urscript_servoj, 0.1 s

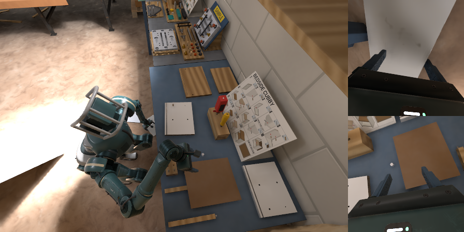R joints 119 32 -71 78 -95 102 -143, 542 -171 944, 56 8 -82, 16 -99 1, 80. L joints -2 40 -78 43 -30 -16 66, 118 470 43, 20 22 -95, -65 -70 -30, 101. Torso joints 15. Base. Camera 459 -407 1712, -4 53 -85, 100 9 1
servoj([2.0762, 0.5582, -1.2311, 1.3680, -1.6530, 1.7807, -2.4924]) # right
rq_move(70) # right
servoj([-0.0347, 0.7004, -1.3532, 0.7441, -0.5165, -0.2722, 1.1604]) # left
rq_move(21) # left
set_torso([0.015])
set_base([0.000, 0.000, 0.0000])

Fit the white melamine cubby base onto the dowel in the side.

servoj([2.0735, 0.5620, -1.2309, 1.3750, -1.6531, 1.7790, -2.4894]) # right
servoj([-0.0332, 0.7420, -1.3891, 0.8308, -0.5331, -0.3753, 1.2038]) # left
rq_move(23) # left
set_torso([0.016])
